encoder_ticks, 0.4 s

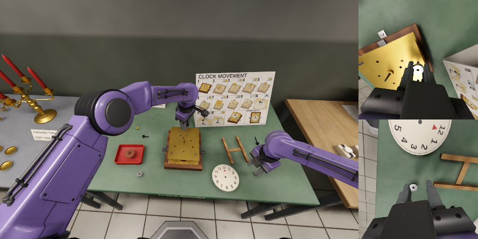R joints 78 83 78 123 -80 -84 -47, 382 -336 57, 0 1 -100, 91 41 1, 38. L joints 110 -16 30 54 -8 -70 113, 577 -30 113, 0 0 -100, 81 -59 0, 23. Torso joints 805. Base. Head 0 50. Camera 127 -1 697, 64 0 -77, 0 -100 0
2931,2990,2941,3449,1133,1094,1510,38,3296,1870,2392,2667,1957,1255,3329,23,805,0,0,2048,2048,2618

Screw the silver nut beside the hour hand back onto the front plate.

2926,3034,2928,3445,1117,1116,1434,38,3296,1870,2392,2668,1957,1255,3329,0,805,0,0,2048,2048,2617
